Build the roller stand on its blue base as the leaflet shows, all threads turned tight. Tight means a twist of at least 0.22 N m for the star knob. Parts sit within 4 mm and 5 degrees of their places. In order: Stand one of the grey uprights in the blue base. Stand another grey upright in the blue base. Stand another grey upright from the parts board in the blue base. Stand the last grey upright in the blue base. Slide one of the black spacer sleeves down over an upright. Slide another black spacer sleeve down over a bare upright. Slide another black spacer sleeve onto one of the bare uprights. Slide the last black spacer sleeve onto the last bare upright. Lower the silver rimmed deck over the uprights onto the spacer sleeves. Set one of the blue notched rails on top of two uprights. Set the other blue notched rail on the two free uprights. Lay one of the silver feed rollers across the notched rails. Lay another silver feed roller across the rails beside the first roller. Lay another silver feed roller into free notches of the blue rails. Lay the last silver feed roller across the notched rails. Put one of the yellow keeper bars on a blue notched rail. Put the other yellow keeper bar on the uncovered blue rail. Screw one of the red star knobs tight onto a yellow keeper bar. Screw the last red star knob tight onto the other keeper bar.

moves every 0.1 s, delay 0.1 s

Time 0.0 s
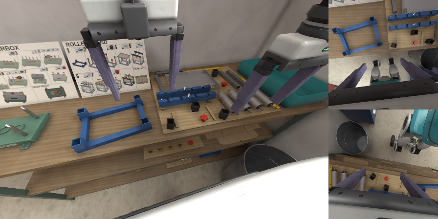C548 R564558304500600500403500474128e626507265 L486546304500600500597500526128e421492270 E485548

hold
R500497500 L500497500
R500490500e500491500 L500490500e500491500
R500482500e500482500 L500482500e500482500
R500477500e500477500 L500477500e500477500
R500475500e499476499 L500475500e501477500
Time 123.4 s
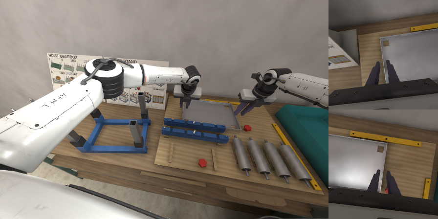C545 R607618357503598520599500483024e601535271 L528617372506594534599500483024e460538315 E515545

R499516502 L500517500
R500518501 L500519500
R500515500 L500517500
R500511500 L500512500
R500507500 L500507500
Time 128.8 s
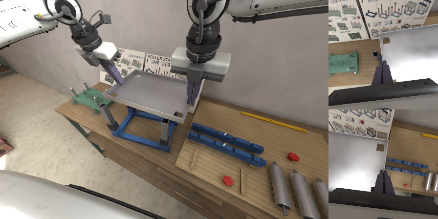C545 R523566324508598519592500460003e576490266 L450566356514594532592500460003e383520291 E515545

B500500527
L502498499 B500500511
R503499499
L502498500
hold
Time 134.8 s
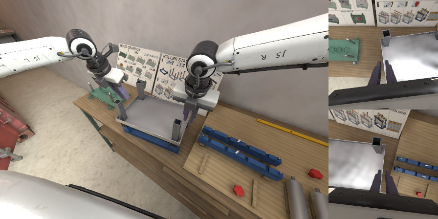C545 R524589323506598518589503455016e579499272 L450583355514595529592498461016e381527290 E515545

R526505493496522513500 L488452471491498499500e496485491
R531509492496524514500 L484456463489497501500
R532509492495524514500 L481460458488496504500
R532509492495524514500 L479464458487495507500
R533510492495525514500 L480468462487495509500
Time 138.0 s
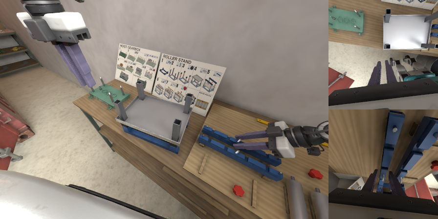C545 R582619313448579533446500416042e631533223 L437549326500600500596500473016e381515287 E515545

R500506500
R500503500500500500460
R500501500500500500460
R500501500500500500460
R500500500
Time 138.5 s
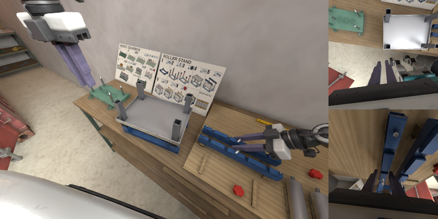C545 R582621313448579533446501416042e631535224 L437549326500600500596500473016e381515287 E515545

R500500500500500500460
hold
R501498500
R501492500
R500484500
R497473502501499501500
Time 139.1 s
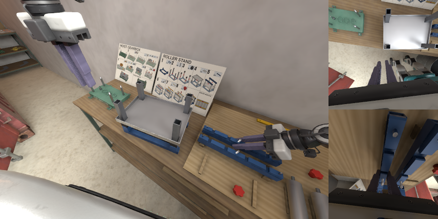C545 R582621312448579533446500416025e631535224 L437549326500600500596500473016e381515287 E515545

R493467502501498503500
R484459503501495505500
R473455505501491506500
R463455510501490507500e495488518
R457458513501491506500e492487526
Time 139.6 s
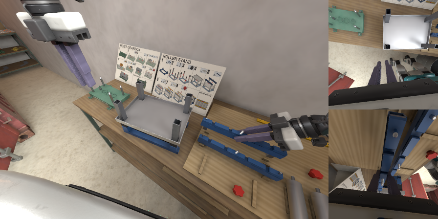C545 R575604314442576529453498412025e631531224 L437549326500600500596500473016e381515287 E515545

R455460517502493505500e490487528
R454463519501494504500e487486531
R455465521501496503500e484485533
R455467523501498501500
R454469525501499501500
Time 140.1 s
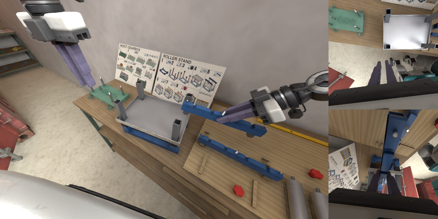C545 R550584323433571521466495406025e624523240 L437549326500600500596500473016e381515287 E515545

R454472526501499500500
R455473528
R455475529501500499500
R455477531501501498500
R455478532501502497500
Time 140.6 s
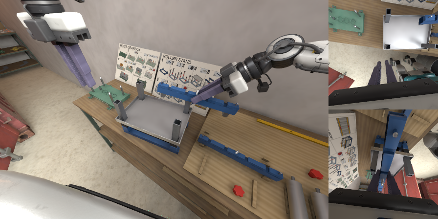C545 R525571338434572520467496406025e608514260 L437549326500600500596500473016e381515287 E515545

R456481533501503497500
R458484534501503497500
R462489533501503497500
R469493529501503497500
R480498520501503498500
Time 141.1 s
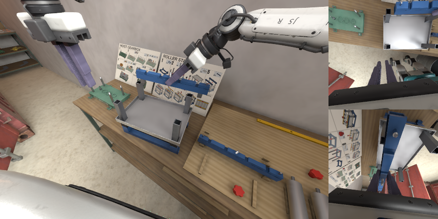C545 R501563356441577522463498407025e580509276 L437549326500600500596500473016e381515287 E515545

R491501512
R499502506501501500500
R502500503501501500500
hold
hold
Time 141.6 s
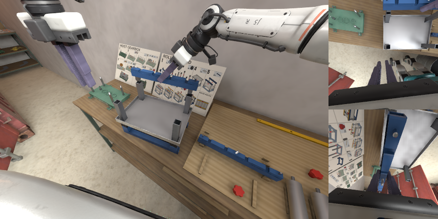C545 R494565362443579525460500408025e569511280 L437549326500600500596500473016e381515287 E515545

hold
R501497499
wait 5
R501496499
hold
hold
R500496499
hold
hold
R500499498
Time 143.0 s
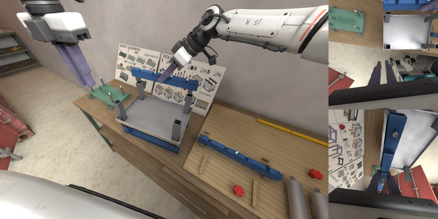C545 R494565362444579525460500408025e570511280 L437549326500600500596500473016e381515287 E515545

R500501498
R501504499
R501504500
R501507499
R501509499
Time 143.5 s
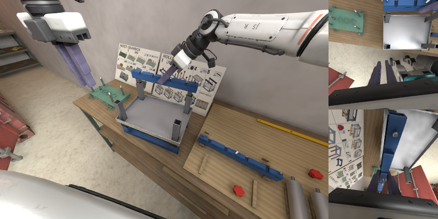C545 R494568362444579525460500408025e570512280 L437549326500600500596500473016e381515287 E515545

R501510499
R500507499
R500504499
R501501499
hold
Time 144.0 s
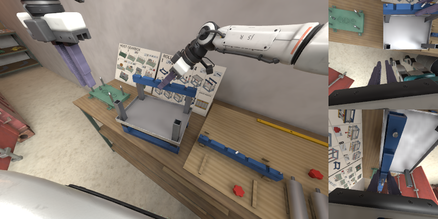C545 R494573362444579525460500408025e571514281 L437549326500600500596500473016e381515287 E515545

hold
R500500499500501500513
hold
R500501499
hold
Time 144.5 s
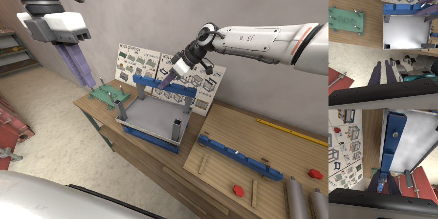C545 R494574362444579526459501409025e571514281 L437549326500600500596500473016e381515287 E515545

R500501499
hold
R500497500 L497500504501499500500
R500489500 L492499511502498501500
R500479499500500500504 L483497522506495501500
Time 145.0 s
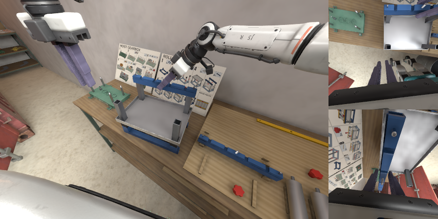C545 R494572362444579526459500409038e571514281 L436549328500600501597500474016e381515287 E515545

R501470499 L471496535511490501500
R504469494501501500500 L461496542515486501500e488506487
R509475485502503501500 L455498541517483501500
R519484476502505501500 L460499532515485502500
R528495467502505501500 L472501521509490502500
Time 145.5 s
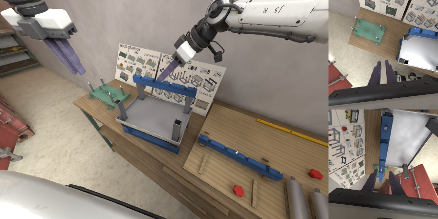C545 R498559357444578529456502410042e575506277 L417548347496597523600505497016e377518283 E515545

R534505462502505501500 L484502512504495501500
R539514460501505501500 L494501505
R541521461500504500500e539490463
R541525463500503499500
R542527466499503498500
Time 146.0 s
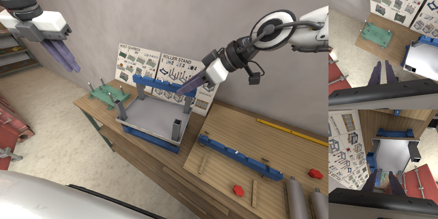C545 R518564337446576537447505415042e599496258 L411549351493596528600506504016e375520281 E515545

R543529468497503497500
R544531469496502496500
R545532470496501495500
R545532471495501495500
R545533471494500493500
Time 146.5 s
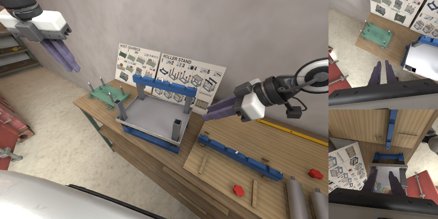C545 R542580320453580536444504417042e614498241 L411548351493596528600506504016e375520281 E515545

R545533471492500492500e521522479
R545533471492499491500e524534479
R544532472492499491500e522537479 L500500500
R539528474492499491500e516534483
R529522479494499492500e511526486
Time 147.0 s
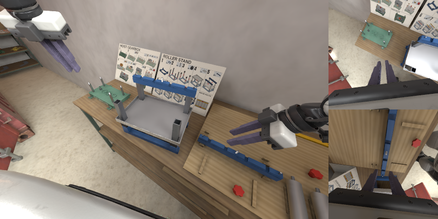C545 R566598304465590524445501417042e626513228 L411548351493596528600506504016e375520281 E515545

R519515486496499495500e506516491
R510509492497500497500e503509496
R504504497
R501502499
hold
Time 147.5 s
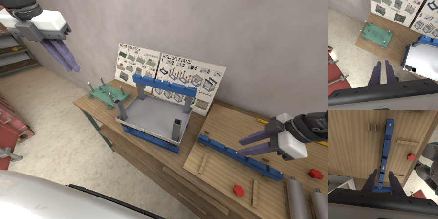C545 R573604299471594519446500416042e630521223 L411548351493596528600506504016e375520281 E515545

hold
R500500500
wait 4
R500500501
hold
hold
hold
R501506501500499499500
R501513501e501509504
R501521501500499500500e501512505
R501526500e501512505
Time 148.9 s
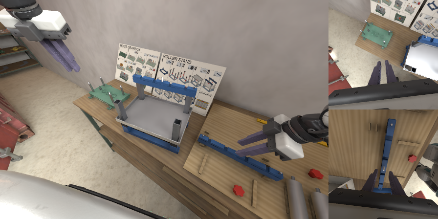C545 R574607299472594518446500416042e630523225 L411548351493596528600506504016e375520281 E515545

R500527500
R500525500
R500519500
R500512500
R500507500e500507501
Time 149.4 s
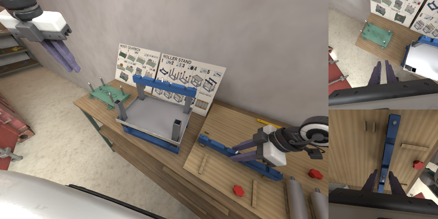C545 R574620299471594518447500415042e630528228 L411549351493596528600506504016e375520281 E515545

R500503500500500500460e501508499
R500501500500500500460
R500500500500500500460
hold
R500500500500500500473
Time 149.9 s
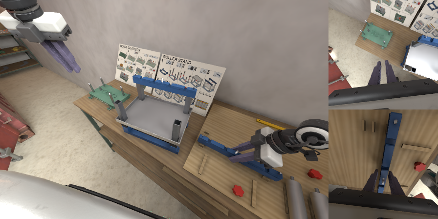C545 R574623299471594518447500415027e630531228 L411549351493596528600506504016e375520281 E515545

hold
R501498501
R501492501
R500484501
R498475502
R497466504502500500500
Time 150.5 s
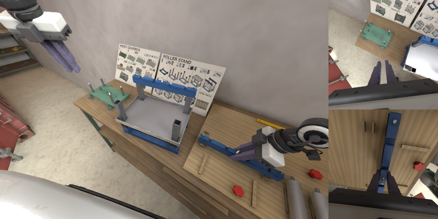C545 R574621299471594517447499415025e630530227 L411549351493596528600506504016e374520281 E515545

R491460508502501501500
R484457512502501502500
R474454514502500502500
R466453515503499502500e489479520
R460455515e486475524
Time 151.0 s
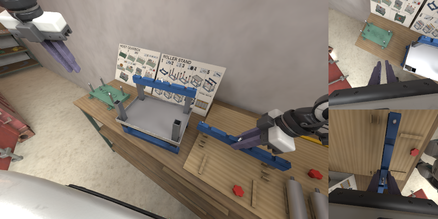C545 R567601304470593520446501416025e629524229 L411549351493596528600506504016e374520281 E515545

R456459513502499501500e482476528
R452463512501498501500e479476531
R450468510501497501500e475477532
R447471510501497501500e466465529
R446474509501497500500e456454525
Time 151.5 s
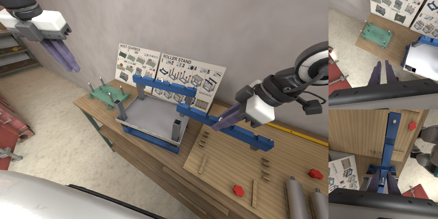C545 R542580311469593521448502414025e618510246 L411548351493596528600506504016e375520281 E515545

R445476509500497500500e450455522
R445479509500497500500e449465521
R445482510500497500500e450476520
R444483510500497500500e449483519
R444484510500497500500e444483514
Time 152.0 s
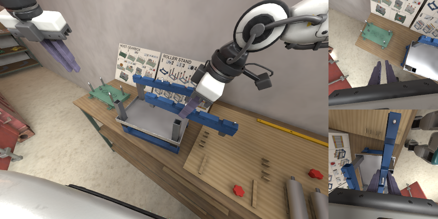C545 R512570316469593518453502412025e591490259 L411549351493596528600506504016e375520281 E515545

R445485511500497501500e439482508
R450488512500497501500e445490507
R458491511500497500500e457501509
R471495508e473506509
R484497506501498501500e487505506
